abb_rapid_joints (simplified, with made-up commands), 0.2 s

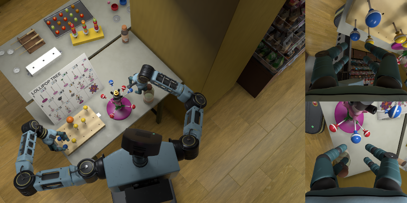R joints 66 30 -55 98 69 -98 34, 519 -80 234, 17 22 -96, 90 36 24, 40, tips 18 -28 131, 19 28 131, -19 27 131, -19 -28 131. L joints 83 93 -100 102 -59 89 -27, 306 381 145, -31 -52 -80, 86 -51 0, 37, tips 18 27 131, 19 -27 131, -19 -27 131, -19 26 131. Torso joints 637. Base. Camera -233 55 1897, 36 -11 -93, -24 -97 3
T_ROB_R: MoveAbsJ [66.1,30.0,-55.0,97.8,69.3,-97.6,34.3], v10, fine, tool0;
T_ROB_R: g_MoveTo 40.1;
T_ROB_R: Set_thumb [18.5,-28.0,131.3];
T_ROB_R: Set_index [18.6,28.3,130.7];
T_ROB_R: Set_middle [-18.6,27.2,130.7];
T_ROB_R: Set_ring [-18.6,-27.5,131.0];
T_ROB_L: MoveAbsJ [82.7,93.5,-99.9,102.0,-59.1,88.8,-27.2], v10, fine, tool0;
T_ROB_L: g_MoveTo 37.2;
T_ROB_L: Set_thumb [18.4,26.6,130.5];
T_ROB_L: Set_index [18.6,-26.8,131.0];
T_ROB_L: Set_middle [-18.6,-26.5,130.8];
T_ROB_L: Set_ring [-18.6,26.2,131.1];
Set_torso [637.4];
Set_base [0.0,0.0,0.0];

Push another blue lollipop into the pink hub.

T_ROB_R: g_MoveTo 40.3;
T_ROB_R: Set_thumb [18.1,-28.9,130.7];
T_ROB_R: Set_index [18.6,28.1,130.7];
T_ROB_R: Set_middle [-18.6,26.7,131.0];
T_ROB_R: Set_ring [-18.6,-27.3,131.1];
T_ROB_L: MoveAbsJ [82.2,93.9,-100.2,102.1,-59.6,88.4,-28.3], v30, fine, tool0;
T_ROB_L: g_MoveTo 37.5;
T_ROB_L: Set_thumb [18.5,27.3,130.6];
T_ROB_L: Set_index [18.6,-27.4,131.2];
T_ROB_L: Set_middle [-18.6,-26.2,131.0];
T_ROB_L: Set_ring [-18.6,25.7,130.6];
